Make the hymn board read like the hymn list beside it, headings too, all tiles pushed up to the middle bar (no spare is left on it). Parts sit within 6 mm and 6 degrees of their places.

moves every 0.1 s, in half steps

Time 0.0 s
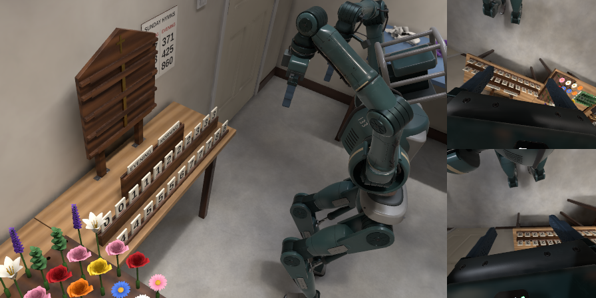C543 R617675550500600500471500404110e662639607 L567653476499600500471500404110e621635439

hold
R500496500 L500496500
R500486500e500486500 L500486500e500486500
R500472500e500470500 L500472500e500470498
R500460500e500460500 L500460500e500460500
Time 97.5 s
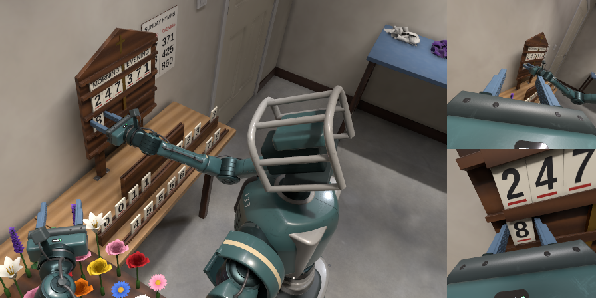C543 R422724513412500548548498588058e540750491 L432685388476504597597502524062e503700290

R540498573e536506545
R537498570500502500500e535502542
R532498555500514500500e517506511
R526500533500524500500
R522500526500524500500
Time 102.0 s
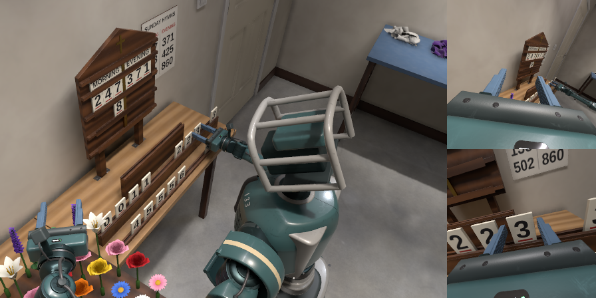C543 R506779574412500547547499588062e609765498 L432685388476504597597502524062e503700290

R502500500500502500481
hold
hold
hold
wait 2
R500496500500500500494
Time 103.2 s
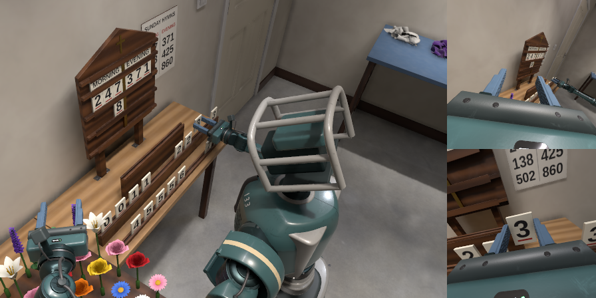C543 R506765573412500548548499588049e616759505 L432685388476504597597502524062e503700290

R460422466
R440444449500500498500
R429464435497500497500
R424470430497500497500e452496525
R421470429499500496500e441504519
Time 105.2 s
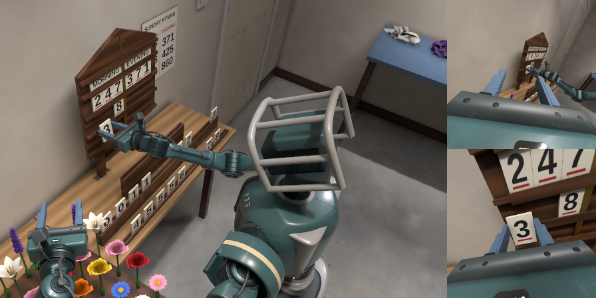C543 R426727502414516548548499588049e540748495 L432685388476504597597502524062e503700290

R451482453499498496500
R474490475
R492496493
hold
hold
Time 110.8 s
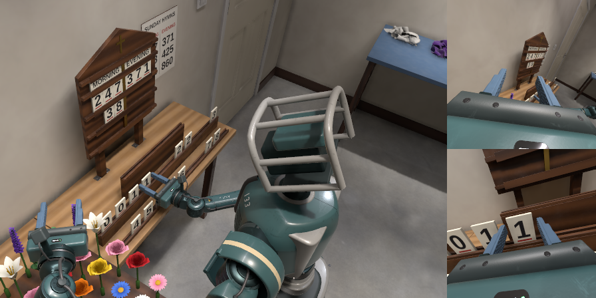C543 R464778494412500548548499588062e583771490 L432685388476504597597502524062e503701290

R502500498500500500481
hold
R500500500
hold
R500496500
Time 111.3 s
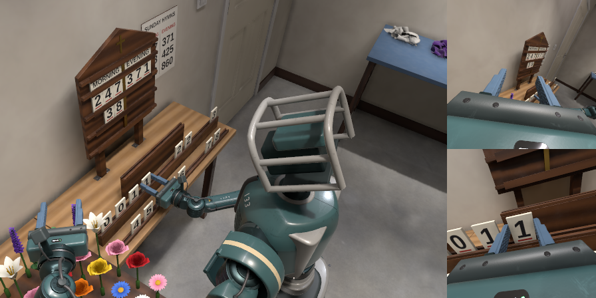C543 R464778494412500548548499588049e583772490 L432685388476504597597502524062e503701290

R500480500
R500460500500500500494
R500436500
R498418498
R487410499
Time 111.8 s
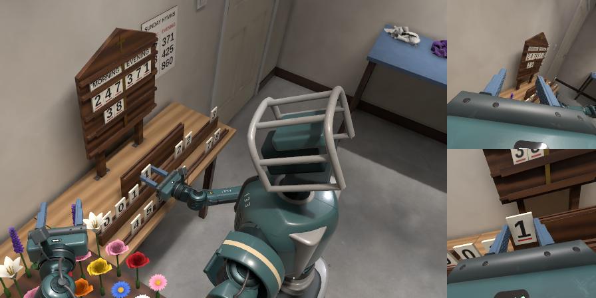C543 R464765493412500548548499588049e583771492 L432685388476504597597502524062e503701290

R472410502500500498500
R449422503497500497500
R429434503496500493500
R419442503496500491500
R419442503496500491500
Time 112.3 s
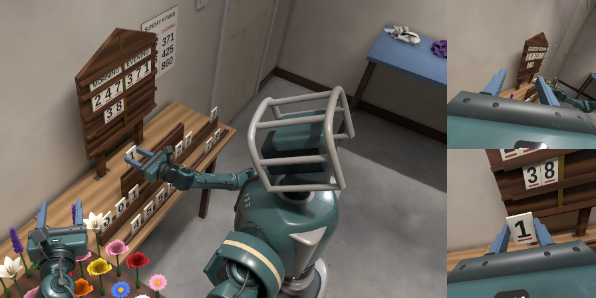C543 R449745494413506548548499588049e563765494 L432685388476504597597502524062e503701290

R419444505494500491500
R419444505494500491500
R419442503494500493500
R423446504496500493500
R433454504496498493500
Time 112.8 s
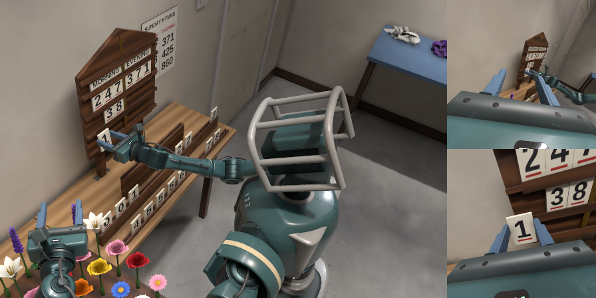C543 R427730495414515548548498588049e540751491 L432685388476504597597502524062e503701290

R449466503497498495500
R474482502497500497500
R492496502
hold
hold
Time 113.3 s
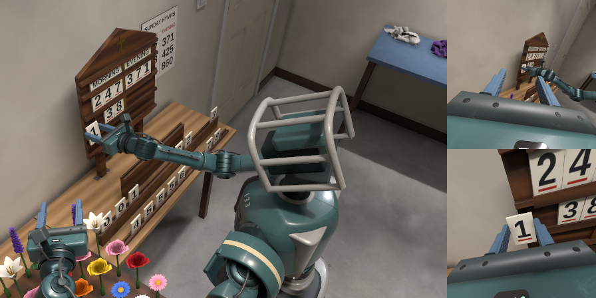C543 R420725496414518547548499588049e533744490 L432685388476504597597502524062e503701290

R486498509
R470496515
R474494512500500502500
R487496507501498506500
R493496506508500517500
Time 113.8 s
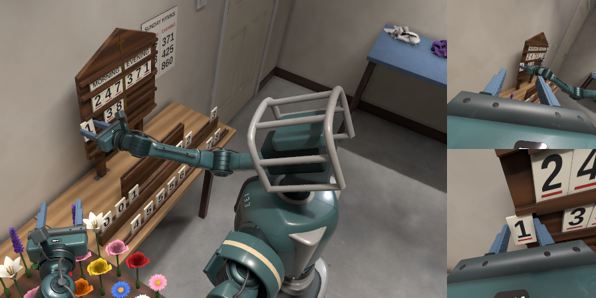C543 R415724498413515547548499588049e531741490 L432685388476504597597502524062e503701290

R494500509514500526500
R502500518512498520500
R514502526506500509500
R516502525
R512500520500500500510
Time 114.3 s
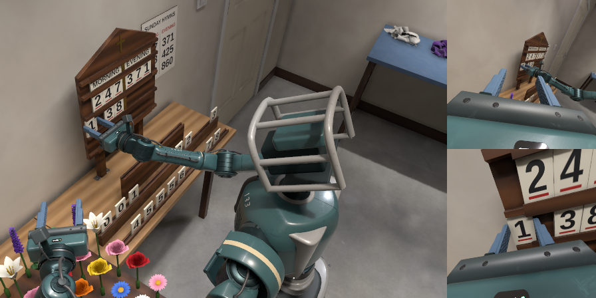C543 R416724504412501548548499588049e535745492 L432685388476504597597502524062e503701290

R508500517500500500509
R507500513500502500500
R511500512500514500500
R515500515500524500500
R519500521500522500500e493506479
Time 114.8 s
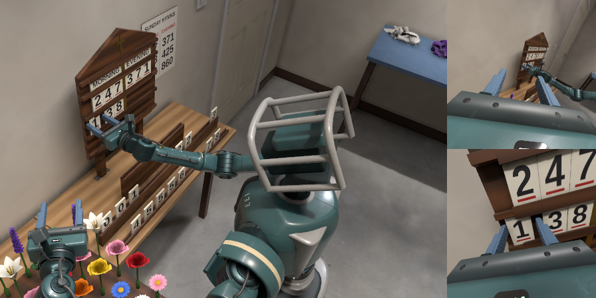C543 R420724508418501557557499582058e535745491 L432685388476504597597502524062e503701290

R520500528502516500500
R516500527
R510500518
R506500509
hold
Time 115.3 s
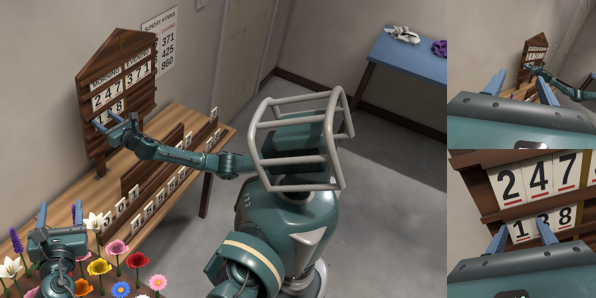C543 R423724512421500561561498579058e537747492 L432685388476504597597502524062e503700290

hold
hold
R521504483500502500500
R542510465500502500504
R550530448
R550550438500496500500
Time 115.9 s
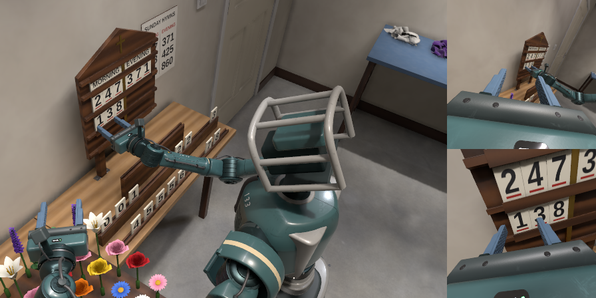C543 R430727506421500562562498579062e541752490 L432685388476504597597502524062e503700290

R549562434500494502500
R550564436500494502500
R551564434500494500500
R551564434500494500500
R549564434500494500500
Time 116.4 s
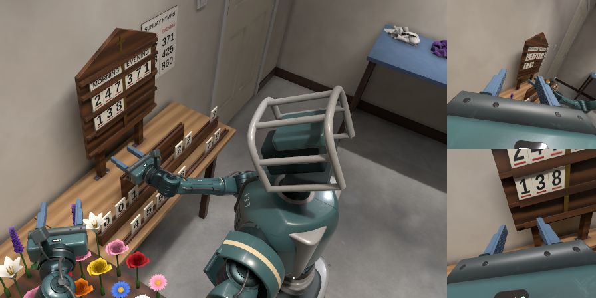C543 R444744488418500557557499582062e556765485 L432685388476504597597502524062e503700290

R549564434500494500500
R549564434500494500500
R550564436500494500500
R550564436500494500500
R550564436500494500500
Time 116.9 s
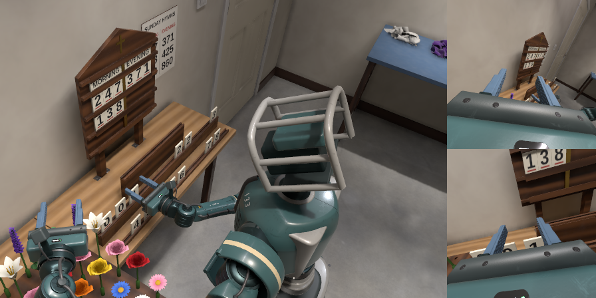C543 R458761470414500552552499585062e569772479 L432685388476504597597502524062e503700290

R548566437500494500500
R544570437500494500500
R531578442
R516584452500498500500
R504576462
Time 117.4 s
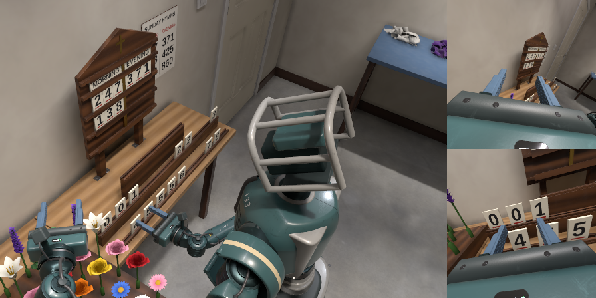C543 R468781454412499548548499588062e576775472 L432685388476504597597502524062e503700290

R497560474
R496532489
R499510496
hold
hold
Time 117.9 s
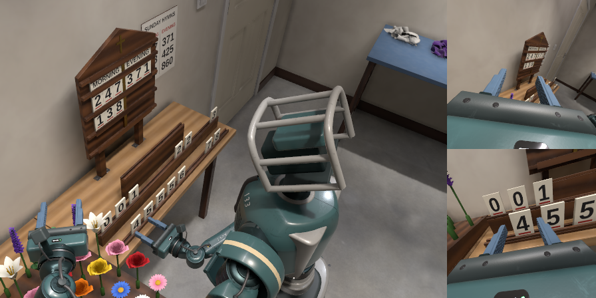C543 R467789450412499548548499588062e575775468 L432685388476504597597502524062e503700290

R482504510
R465506518
R467502517
R480500510
R489500506
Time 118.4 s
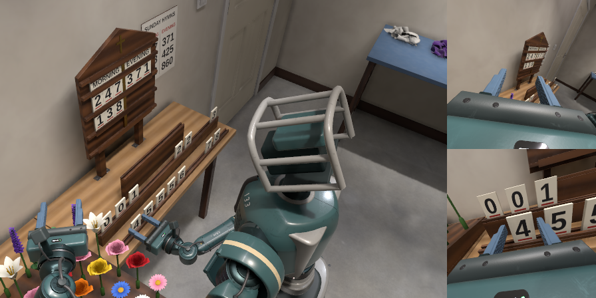C543 R461790454412499548548499588062e570774469 L432685388476504597597502524062e503700290

hold
hold
R502500500500500500481
hold
R500500500
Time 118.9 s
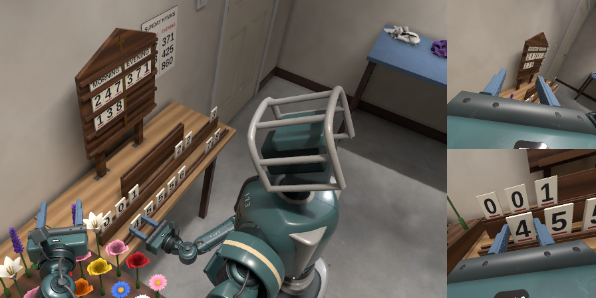C543 R461790454412499548548499588049e570774469 L432685388476504597597502524062e503700290

hold
R500496500
R500478500500500500494
R500456500
R500430498
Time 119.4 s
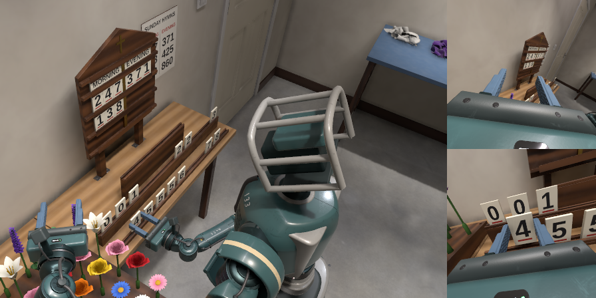C543 R461783454412500548548499588049e570774469 L432685388476504597597502524062e503700290

R500410502e501498514
R501406522500500500500
R502414549
R504434575500500498500
R506448593
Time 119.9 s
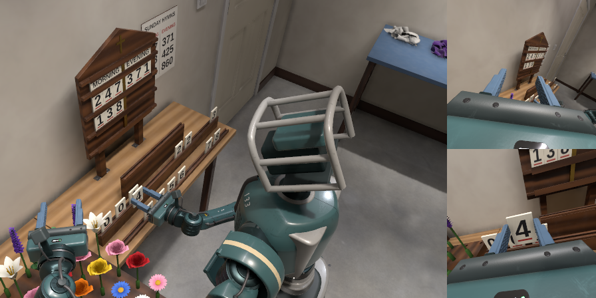C543 R462762466412502548548499588049e572773477 L432685388476504597597502524062e503700290

R507456601498500498500
R508458603
R506460603500502498500
R504464604499502496500
R504466605497500495500
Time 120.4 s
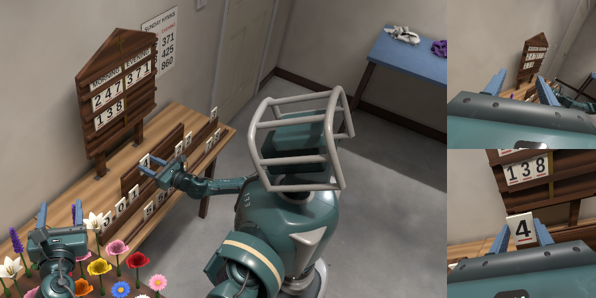C543 R463752494412505548548499588049e577768496 L432685388476504597597502524062e503700290

R504466605497500497500
R504468605497500497500
R504470605497500497500
R504468605499502496500
R504468604499502494500
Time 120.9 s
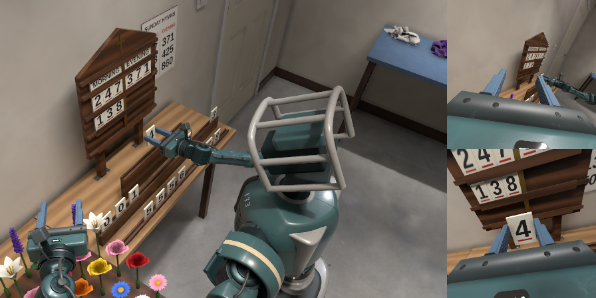C543 R464743523413509548548499588049e582756514 L432685388476504597597502524062e503700290

R504468604
R504468605497500497500
R504468605497500495500
R504468605
R506468603499500496500
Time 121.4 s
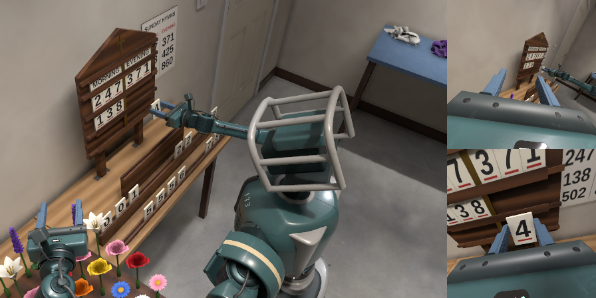C543 R465735552413514548548498588049e586741527 L432685388476504597597502524062e503700290

R506468603499500496500
R504468604497500495500
R503470602
R504472587499502496500e493458516
R504480567e492466512
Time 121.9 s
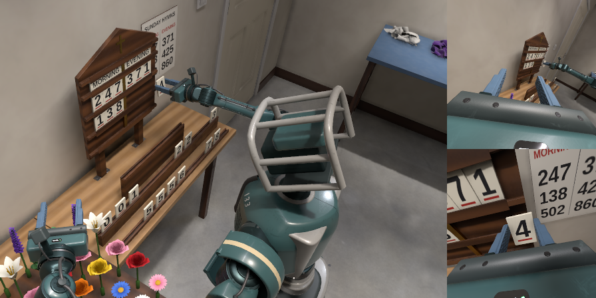C543 R466727578414518548548498587049e586726534 L432685388476504597597502524062e503700290

R502488536500500498500e495484505
Re498498500
hold
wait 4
R500500498
hold
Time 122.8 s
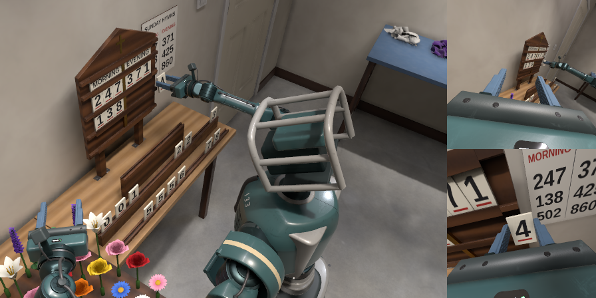C543 R466726581414519548548498588049e585724535 L432685388476504597597502524062e503700290

hold
hold
R483498508
R468496515498500502500
R472496512501500504500
R487496507503500505500
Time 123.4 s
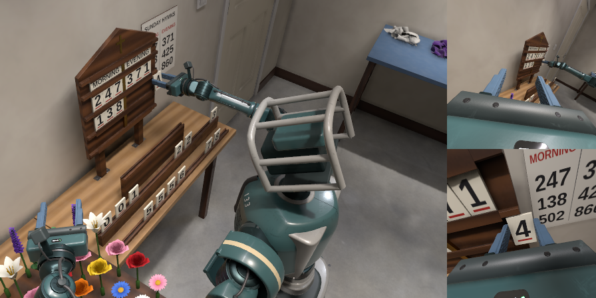C543 R461726583414518548548498588049e580724534 L432685388476504597597502524062e503700290

R493496504510500516500
R490500502514500526500
R487502488510500520500
R484504473
R475502452
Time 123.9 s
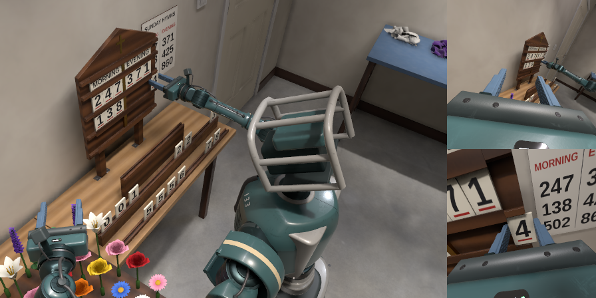C543 R458725582412502548548498588049e576735529 L432685388476504597597502524062e503700290

R465504434500500500510
R460504427500500500509
R459504425
R460502427e462532465
R462502428500496500500e465526469
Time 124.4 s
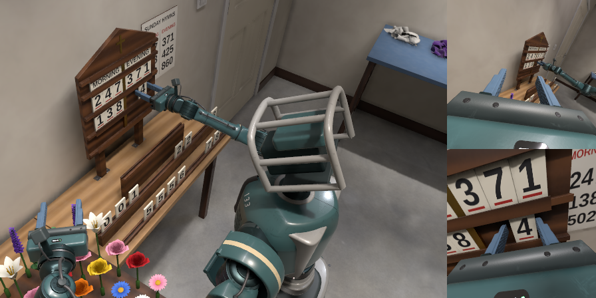C543 R448726562412501548548498588058e567744521 L432685388476504597597502524062e503701290

R471500443500486500500
R485498458500476500500
R489498466500476500500
R487500466500484500500
R488502472500492498500
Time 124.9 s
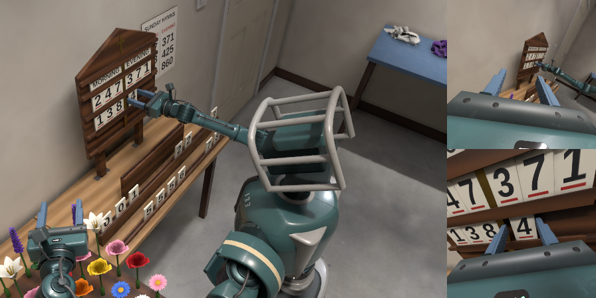C543 R442726549406501534534498594058e567741523 L432685388476504597597502524062e503701290

R490500482
R496500493
hold
hold
hold
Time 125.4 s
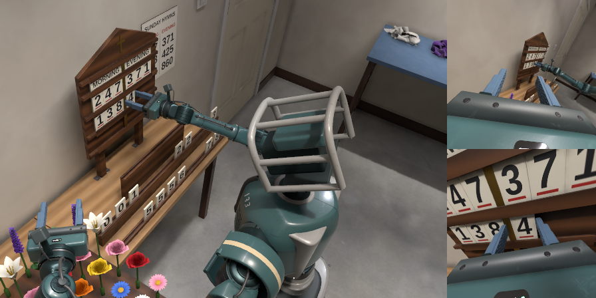C543 R441726547406502533533498594058e566741523 L432685388476504597597502524062e503701290

R527504492
R557512488500500500504
R577530496500502502500
R585552504500506502500e582546482
R588564508500508500500e584550470
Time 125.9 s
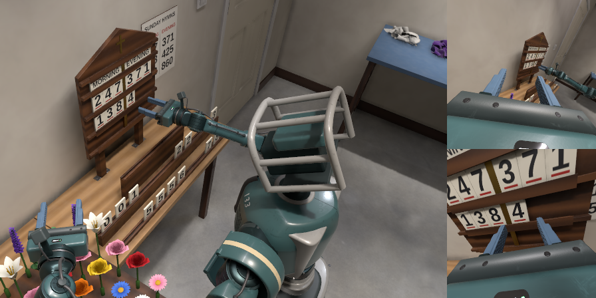C543 R456733545406502534534499594062e581748522 L432685388476504597597502524062e503701290

R590564509500508500500
R590564509500508502500
R590566509500510502500
R590566509500510500500
R590566509500508500500
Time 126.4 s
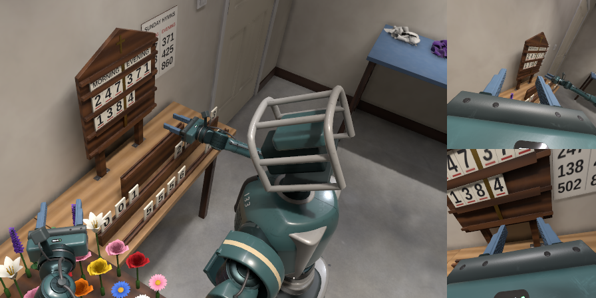C543 R478748547409501541541499591062e604759510 L432685388476504597597502524062e503700290

R588566510500508502500
R584570513500508502500
R573578517502508500500
R560586522
R542580524
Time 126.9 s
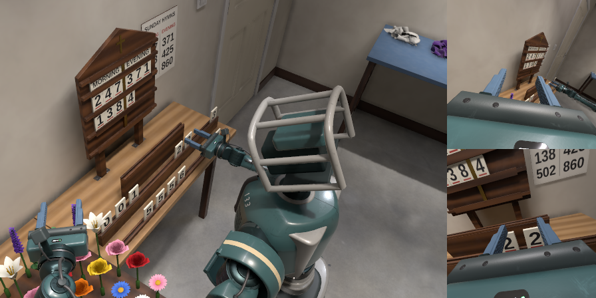C543 R501770551412501547547499588062e616767491 L432685388476504597597502524062e503700290

R525564521
R511536512
R503510503500502500500
hold
hold
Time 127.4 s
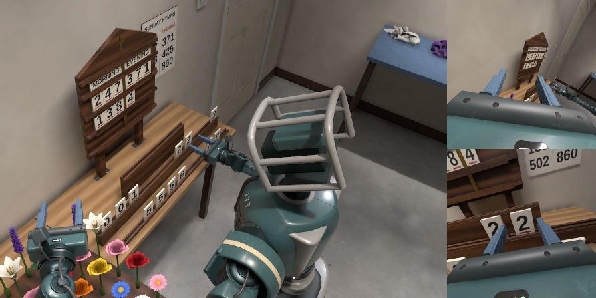C543 R505779554412501547547499588062e615769486 L432685388476504597597502524062e503700290

hold
hold
R482502512
R466504522
R467502519
R480502510
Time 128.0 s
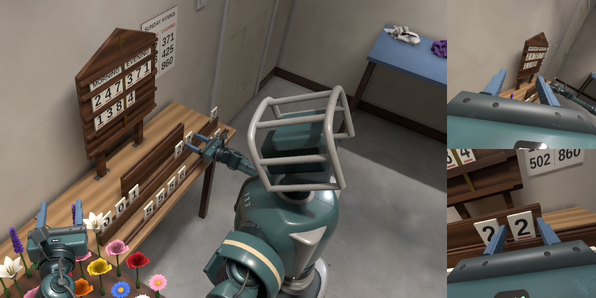C543 R499779557412500547547499588062e609770489 L432685388476504597597502524062e503700290

R491500506
hold
hold
R500500498500500500481
hold
